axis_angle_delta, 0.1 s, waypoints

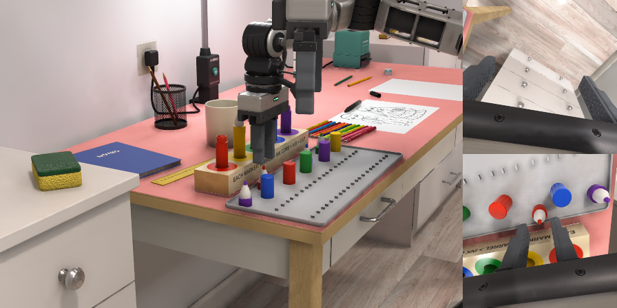R 488 -51 821, 0 0 -100, 33 94 0, 29. L 376 322 1022, 0 0 -100, 0 100 0, 110. Base. Camera 306 1178 1212, 18 -94 -30, -98 -19 -1

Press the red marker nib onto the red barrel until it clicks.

right position: 0.1 0.0 -3.8; rotation: 0.12 -0.96 0.24 0.5
left position: -0.1 0.1 0.0
base: 0.0 0.0 0.0
